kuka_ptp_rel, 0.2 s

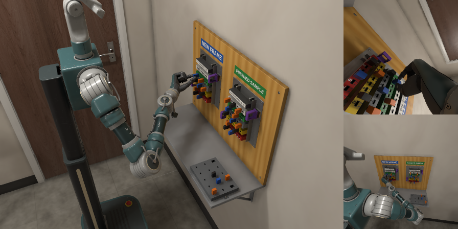R joints 21 38 -48 122 -45 -17 -16, 538 11 1182, 96 5 27, -6 100 1, 3, tips 15 34 124, 16 58 126, 6 45 63, -10 43 56, -22 42 51. Torso joints 836. Base. Camera 10 -1183 1974, 26 74 -62, 94 -35 -3

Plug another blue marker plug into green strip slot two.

PTP_REL {A1 -2.05, A2 2.55, A3 0.08, A4 2.98, A5 0.77, A6 -1.72, A7 -0.01}
GRIP(9.2)
SET_thumb({thumb_x -0.1, thumb_y -4.1, thumb_z 0.0})
SET_index({index_x -1.1, index_y 6.0, index_z 0.0})
SET_middle({middle_x 0.1, middle_y -0.1, middle_z 1.7})
SET_ring({ring_x 0.2, ring_y -1.3, ring_z 1.3})
